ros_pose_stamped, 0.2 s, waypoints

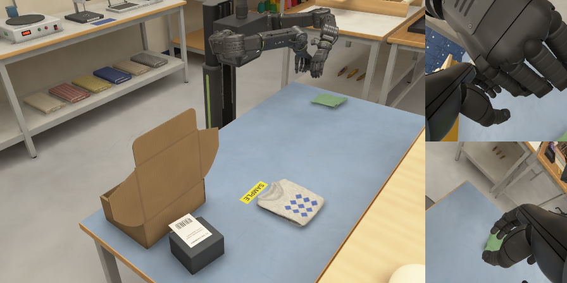R 450 -73 177, 0 -14 -99, 0 99 -14, 29, tips 12 19 104, 18 60 105, 3 60 105, -11 60 102, -23 62 92. L 540 -74 178, 14 -9 -99, 0 100 -9, 29, tips 13 -18 104, 17 -60 105, 4 -59 106, -11 -60 102, -23 -61 91. Base. Camera 1247 -1607 882, -56 62 -55, 76 65 -4
right_pose: {position: {x: 0.4502, y: -0.0727, z: 0.1766}, orientation: {x: 0.000, y: 0.997, z: -0.072, w: 0.000}}
right_gripper: {position: 0.0289}
right_thumb: {thumb_x: 0.0124, thumb_y: 0.0185, thumb_z: 0.1045}
right_index: {index_x: 0.0180, index_y: 0.0601, index_z: 0.1050}
right_middle: {middle_x: 0.0031, middle_y: 0.0599, middle_z: 0.1050}
right_ring: {ring_x: -0.0106, ring_y: 0.0598, ring_z: 0.1019}
right_little: {little_x: -0.0233, little_y: 0.0616, little_z: 0.0916}
left_pose: {position: {x: 0.5398, y: -0.0740, z: 0.1775}, orientation: {x: -0.003, y: 0.996, z: -0.044, w: 0.071}}
left_gripper: {position: 0.0287}
left_thumb: {thumb_x: 0.0127, thumb_y: -0.0185, thumb_z: 0.1044}
left_index: {index_x: 0.0172, index_y: -0.0602, index_z: 0.1053}
left_middle: {middle_x: 0.0037, middle_y: -0.0595, middle_z: 0.1056}
left_ring: {ring_x: -0.0107, ring_y: -0.0604, ring_z: 0.1023}
left_little: {little_x: -0.0233, little_y: -0.0615, little_z: 0.0914}
base: {forward: 0.0000, left: 0.0000, turn_left: 0.000}

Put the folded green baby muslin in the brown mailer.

right_pose: {position: {x: 0.4544, y: -0.0700, z: 0.1710}, orientation: {x: 0.000, y: 0.998, z: -0.067, w: 0.000}}
right_gripper: {position: 0.0331}
right_thumb: {thumb_x: 0.0124, thumb_y: 0.0155, thumb_z: 0.1045}
right_index: {index_x: 0.0180, index_y: 0.0631, index_z: 0.1050}
right_middle: {middle_x: 0.0031, middle_y: 0.0629, middle_z: 0.1050}
right_ring: {ring_x: -0.0106, ring_y: 0.0638, ring_z: 0.1019}
right_little: {little_x: -0.0233, little_y: 0.0656, little_z: 0.0916}
left_pose: {position: {x: 0.5439, y: -0.0715, z: 0.1719}, orientation: {x: -0.003, y: 0.997, z: -0.044, w: 0.067}}
left_gripper: {position: 0.0333}
left_thumb: {thumb_x: 0.0126, thumb_y: -0.0155, thumb_z: 0.1044}
left_index: {index_x: 0.0172, index_y: -0.0632, index_z: 0.1053}
left_middle: {middle_x: 0.0037, middle_y: -0.0635, middle_z: 0.1056}
left_ring: {ring_x: -0.0107, ring_y: -0.0633, ring_z: 0.1023}
left_little: {little_x: -0.0233, little_y: -0.0655, little_z: 0.0914}
base: {forward: 0.0001, left: 0.0002, turn_left: 0.000}
